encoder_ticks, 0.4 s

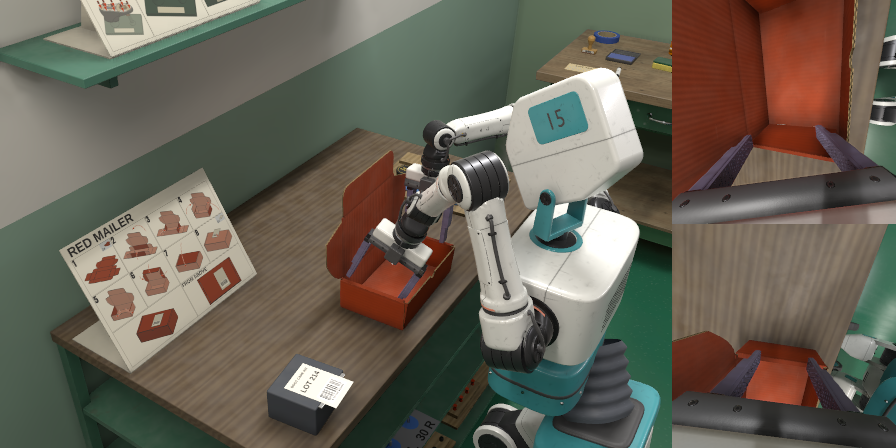R joints 125 44 -112 104 -61 82 -38, 431 -172 92, 0 13 -99, -100 -5 0, 84. L joints 162 -3 -144 118 134 -37 167, 431 79 81, 40 8 -91, -91 -12 -40, 115. Torso joints 198. Base. Camera -224 1209 1106, 47 -69 -55, -83 -56 0
3470,2545,774,3236,1355,2977,1613,84,3888,2016,415,3392,3577,1628,3953,115,198,0,0,2048

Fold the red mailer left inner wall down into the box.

3459,2546,758,3251,1332,2962,1625,84,3893,2018,392,3397,3594,1640,3966,115,197,0,0,2048
